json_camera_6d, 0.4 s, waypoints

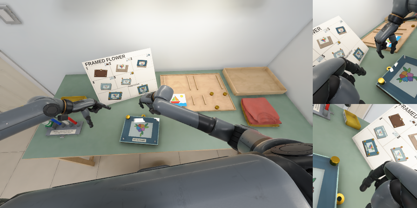R -59 24 736, -1 56 83, -81 -49 32, 21, tips 16 21 124, 26 72 125, 6 44 73, -13 40 65. L -289 59 603, 30 65 70, -48 74 -48, 71, tips 17 13 122, 29 -105 124, 6 -44 75, -13 -41 66. Base. Head -9 57. Camera 1470, 0 -54 -84
{"right": {"position": [-0.059, 0.024, 0.736], "rotation": [-0.588, 0.667, -0.458, -0.809, -0.495, 0.318], "gripper": 0.021, "thumb": [0.016, 0.021, 0.124], "index": [0.026, 0.072, 0.125], "middle": [0.006, 0.044, 0.073], "ring": [-0.013, 0.040, 0.065]}, "left": {"position": [-0.289, 0.059, 0.603], "rotation": [0.824, 0.192, -0.534, -0.481, 0.735, -0.478], "gripper": 0.071, "thumb": [0.017, 0.013, 0.122], "index": [0.029, -0.105, 0.124], "middle": [0.006, -0.044, 0.075], "ring": [-0.013, -0.041, 0.066]}, "base": [0.000, 0.000, 0.000], "head": [-0.156, 0.996]}

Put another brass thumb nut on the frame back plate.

{"right": {"position": [0.093, -0.017, 0.763], "rotation": [-0.618, 0.649, -0.443, -0.786, -0.520, 0.335], "gripper": 0.020, "thumb": [0.017, 0.020, 0.124], "index": [0.026, 0.072, 0.125], "middle": [0.006, 0.043, 0.075], "ring": [-0.013, 0.040, 0.067]}, "left": {"position": [-0.288, 0.059, 0.603], "rotation": [0.824, 0.192, -0.533, -0.481, 0.735, -0.479], "gripper": 0.071, "thumb": [0.017, 0.013, 0.122], "index": [0.029, -0.105, 0.124], "middle": [0.006, -0.044, 0.074], "ring": [-0.013, -0.041, 0.066]}, "base": [0.000, 0.000, 0.000], "head": [-0.156, 0.996]}
